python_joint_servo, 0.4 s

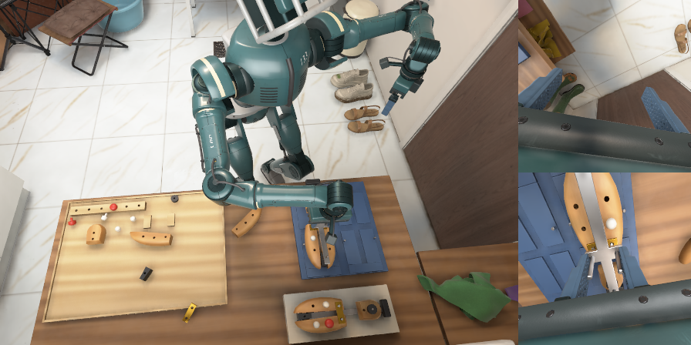R joints 82 24 -74 80 -99 102 80, 527 -114 889, -1 0 -100, -44 -90 1, 40. L joints 106 80 -83 128 -73 106 -107, 318 322 980, -1 0 -100, -39 92 0, 110. Torso joints 301. Base. Camera 666 -434 1756, -39 25 -89, 51 86 2
right.servo_j([1.431, 0.424, -1.287, 1.392, -1.730, 1.778, 1.388])
right.gripper.move(0.040)
left.servo_j([1.850, 1.390, -1.446, 2.225, -1.273, 1.857, -1.860])
left.gripper.move(0.110)
torso.move(0.301)
base.move(0.000, 0.000, 0.000)

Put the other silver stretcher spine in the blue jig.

right.servo_j([1.475, 0.025, -1.340, 0.886, -1.780, 1.689, 1.288])
right.gripper.move(0.000)
left.servo_j([1.851, 1.390, -1.445, 2.225, -1.271, 1.857, -1.859])
